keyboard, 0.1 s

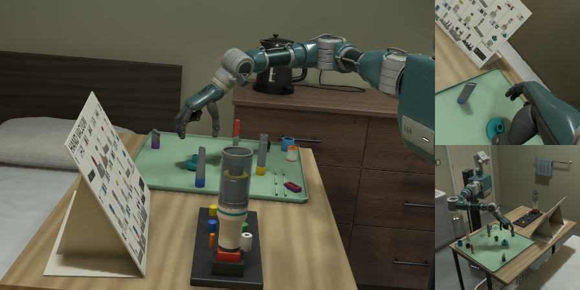R -18 492 1628, 0 100 0, -95 0 -30, 80, tips 15 -1 124, 24 94 126, 7 94 126, -10 40 66, -21 39 59. Base. Camera 615, 2 31 95, 100 -7 0

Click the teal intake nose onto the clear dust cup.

> a1 f11 w8 x1
